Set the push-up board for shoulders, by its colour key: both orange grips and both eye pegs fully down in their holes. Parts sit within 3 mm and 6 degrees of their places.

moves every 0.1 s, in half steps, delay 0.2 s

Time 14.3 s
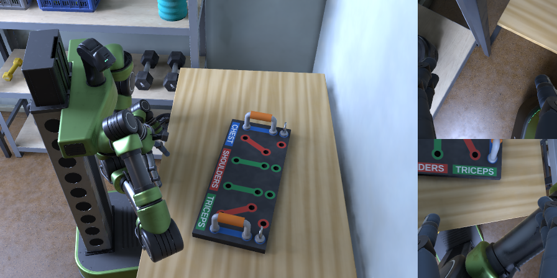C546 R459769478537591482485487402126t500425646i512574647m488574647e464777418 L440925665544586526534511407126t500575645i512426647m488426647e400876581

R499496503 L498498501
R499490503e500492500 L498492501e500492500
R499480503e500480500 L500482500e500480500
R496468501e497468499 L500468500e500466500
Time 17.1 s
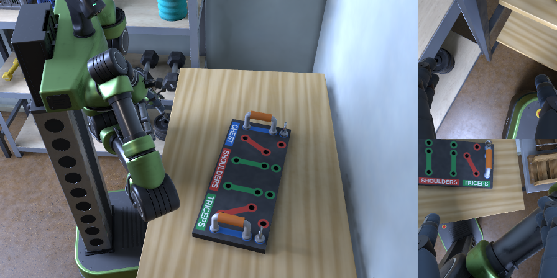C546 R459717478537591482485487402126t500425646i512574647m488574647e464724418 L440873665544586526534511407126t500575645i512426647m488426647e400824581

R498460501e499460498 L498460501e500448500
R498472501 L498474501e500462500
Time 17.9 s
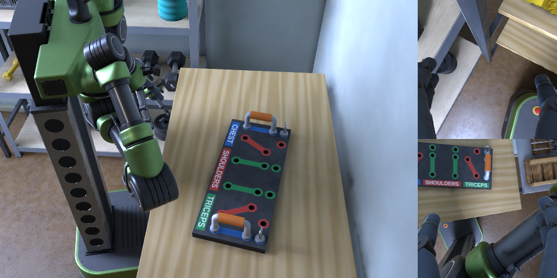C546 R459708478537591482485487402126t500425646i512574647m488574647e464716418 L440864665544586526534511407126t500575645i512426647m488426647e400815581

R499494503 L498496501
R499488503e500490500 L499490503e500490500
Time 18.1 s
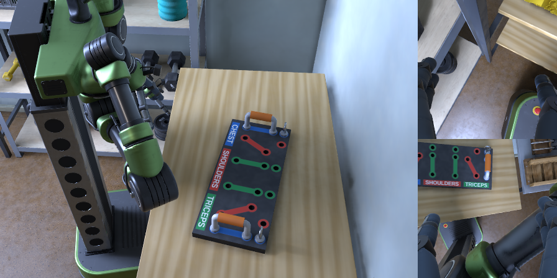C546 R459708478537591482485487402126t500425646i512574647m488574647e464716418 L440864665544586526534511407126t500575645i512426647m488426647e400815581

R499478503e500478500 L499478503e500478500
R497466503e499466498 L499466503e500464500
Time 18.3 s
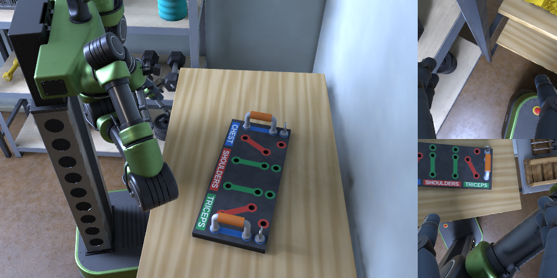C546 R459708478537591482485487402126t500425646i512574647m488574647e464716418 L440864665544586526534511407126t500575645i512426647m488426647e400815581

R497454503e500456500 L498456501e500454500
R496442501e500444500 L498444501e500448500
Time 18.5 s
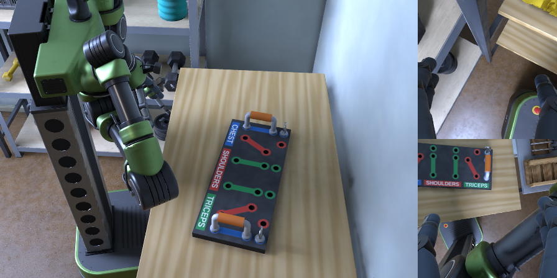C546 R459706478537591482485487402126t500425646i512574647m488574647e464714418 L440861665544586526534511407126t500575645i512426647m488426647e400812581

R496432501e498434501 L500434500e500446500
R497432503e498434501 L501432502e500446500
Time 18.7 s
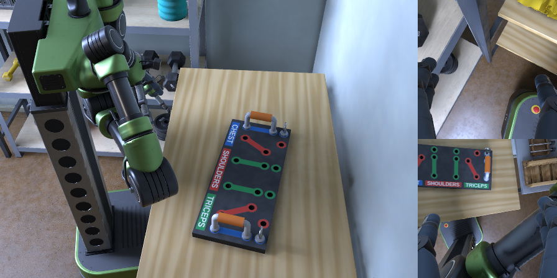C546 R459701478537591482485487402126t500425646i512574647m488574647e464709418 L440857665544586526534511407126t500575645i512426647m488426647e400808581

R497436503e500438500 L499438503e500446500
R497440503e500442500 L499442503e500446500
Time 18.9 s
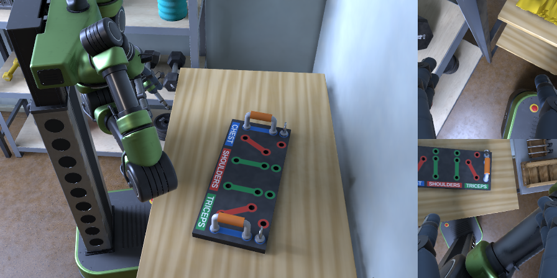C546 R459696478537591482485487402126t500425646i512574647m488574647e464704418 L440852665544586526534511407126t500575645i512426647m488426647e400804581

R499446503e500446500 L498448501e500446500
R499446503e500446500 L498446501e500446500
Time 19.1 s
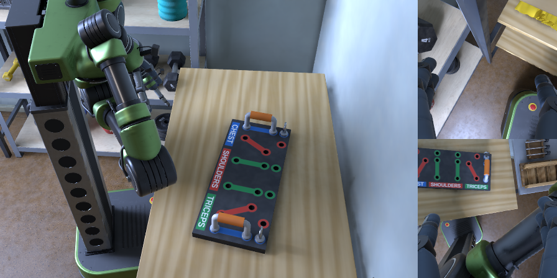C546 R459691478537591482485487402126t500425646i512574647m488574647e464699418 L440847665544586526534511407126t500575645i512426647m488426647e400799581

R499446503e500448500 L498448501e500446500
R497444503e500444500 L498444501e500446500
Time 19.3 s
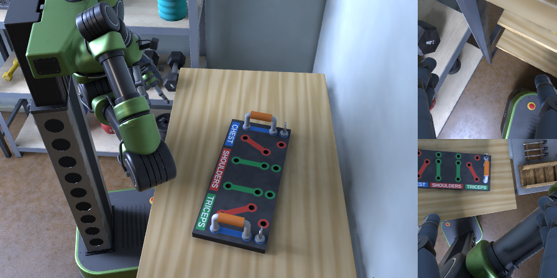C546 R459687478537591482485487402126t500425646i512574647m488574647e464695418 L440843665544586526534511407126t500575645i512426647m488426647e400795581

R497444503e500446500 L499446503e500446500
R497446503e500446500 L499448503e500446500
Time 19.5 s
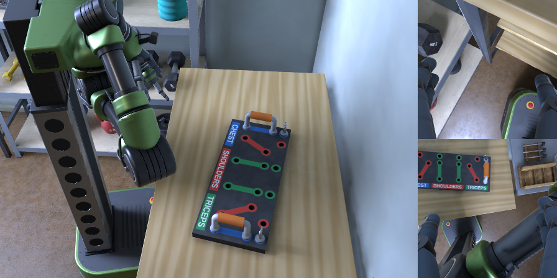C546 R459682478537591482485487402126t500425646i512574647m488574647e464690418 L440838665544586526534511407126t500575645i512426647m488426647e400791581

R496444501e500446500 L499446503e500446500
R496446501e500448500 L498448501e500446500
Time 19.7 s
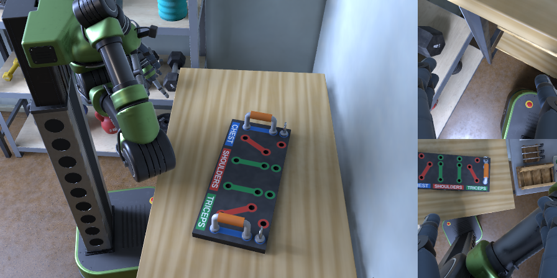C546 R459678478537591482485487402126t500425646i512574647m488574647e464686418 L440834665544586526534511407126t500575645i512426647m488426647e400786581

R496446501e499448498 L498448501e500446500
R497446503e500446500 L498448501e500446500
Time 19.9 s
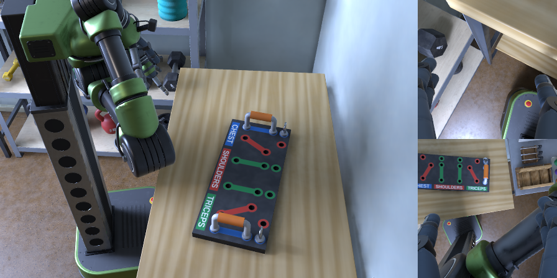C546 R459673478537591482485487402126t500425646i512574647m488574647e464682418 L440829665544586526534511407126t500575645i512426647m488426647e400782581

R497444503e500446500 L498446501e500446500
R497444503e500446500 L499444503e500446500
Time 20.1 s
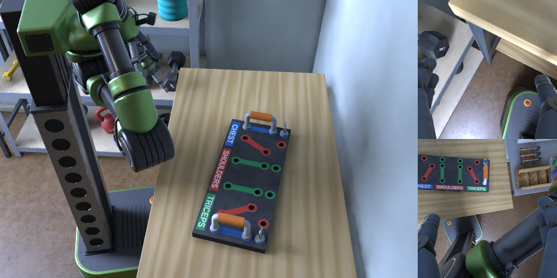C546 R459669478537591482485487402126t500425646i512574647m488574647e464677418 L440825665544586526534511407126t500575645i512426647m488426647e400777581

R497444503e500446500 L499446503e500446500
R497444503e500446500 L499446503e500446500
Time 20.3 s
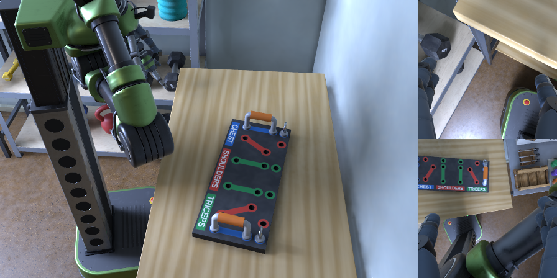C546 R459665478537591482485487402126t500425646i512574647m488574647e464673418 L440821665544586526534511407126t500575645i512426647m488426647e400773581

R497446503e500448500 L498448501e500446500
R497446503e500448500 L498446501e500446500
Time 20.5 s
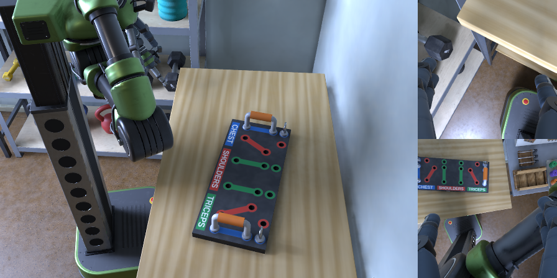C546 R459660478537591482485487402126t500425646i512574647m488574647e464668418 L440816665544586526534511407126t500575645i512426647m488426647e400769581

R497446503e500448500 L498448501e500446500
R499448503e500450500 L499448503e500446500
